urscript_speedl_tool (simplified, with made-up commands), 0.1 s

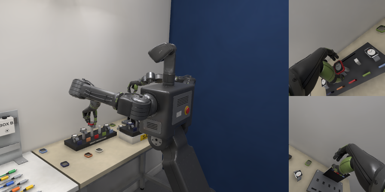R -92 370 1649, -30 93 22, -74 -37 56, 16, tips 15 31 125, 24 62 125, 6 62 125, -10 40 66, -22 39 59. L -346 525 1386, 1 100 -1, 75 -1 -66, 60, tips 15 -9 124, 24 -84 125, 6 -84 125, -10 -41 66, -21 -39 59. Base. Camera 657, 1 23 97, 100 -3 0

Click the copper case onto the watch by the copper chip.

right: speedl(in_tool([0.000, 0.000, 0.000, 0.00, 0.00, 0.00]), a=5)
right: rq_move(212)
right: set_thumb([0.000, 0.000, 0.000])
right: set_index([0.000, 0.000, 0.000])
right: set_middle([0.000, 0.000, 0.000])
right: set_ring([0.000, 0.000, 0.000])
right: set_little([0.000, 0.000, 0.000])
left: speedl(in_tool([-0.004, 0.012, -0.068, 0.00, 0.00, 0.00]), a=5)
left: rq_move(95)
left: set_thumb([0.000, 0.000, 0.000])
left: set_index([0.000, 0.000, 0.000])
left: set_middle([0.000, 0.000, 0.000])
left: set_ring([0.000, 0.000, 0.000])
left: set_little([0.000, 0.000, 0.000])
set_base([0.000, 0.000, 0.00])
